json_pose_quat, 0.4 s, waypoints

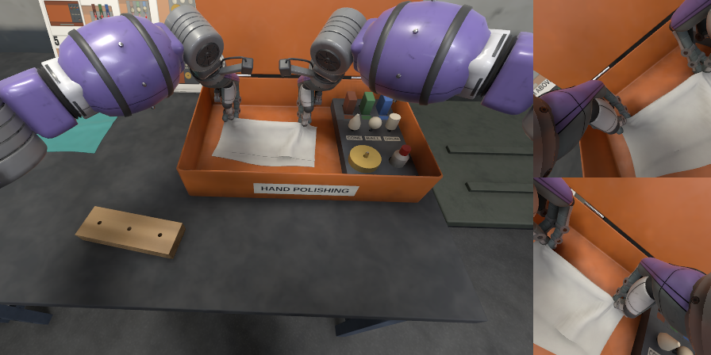R 630 -90 51, -16 0 -99, 99 5 -16, 0, tips 16 36 123, 23 45 124, 6 42 123, -10 43 55. L 637 85 52, -16 1 -99, -98 12 16, 0, tips 14 -49 120, 25 -54 126, 4 -32 116, -10 -43 56. Base. Head 0 54. Camera 171 0 444, 59 0 -81, 0 -100 0
{"right": {"position": [0.630, -0.090, 0.051], "rotation": [0.060, -0.688, -0.721, 0.054], "gripper": 0.000, "thumb": [0.016, 0.036, 0.123], "index": [0.023, 0.045, 0.124], "middle": [0.006, 0.042, 0.123], "ring": [-0.010, 0.043, 0.055]}, "left": {"position": [0.637, 0.085, 0.052], "rotation": [0.057, 0.660, -0.747, -0.054], "gripper": 0.000, "thumb": [0.014, -0.049, 0.120], "index": [0.025, -0.054, 0.126], "middle": [0.004, -0.032, 0.116], "ring": [-0.010, -0.043, 0.056]}, "base": [0.000, 0.000, 0.000], "head": [0.000, 0.943]}

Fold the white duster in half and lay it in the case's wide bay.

{"right": {"position": [0.655, -0.090, 0.031], "rotation": [0.066, -0.687, -0.721, 0.061], "thumb": [0.020, 0.070, 0.104], "index": [0.016, 0.029, 0.115], "middle": [0.003, 0.028, 0.113], "ring": [-0.010, 0.044, 0.056]}, "left": {"position": [0.661, 0.084, 0.032], "rotation": [0.061, 0.660, -0.747, -0.063], "thumb": [0.020, -0.076, 0.103], "index": [0.019, -0.033, 0.115], "middle": [0.004, -0.030, 0.115], "ring": [-0.011, -0.043, 0.056]}, "head": [-0.001, 0.942]}
